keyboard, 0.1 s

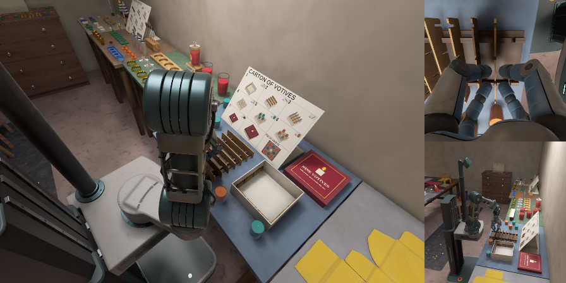R -19 605 481, 0 100 0, -99 0 15, 23, tips 0 -21 158, 21 0 157, 0 21 157, -21 0 157. Base. Camera 694, 3 73 68, 100 -4 0

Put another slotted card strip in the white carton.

> f10
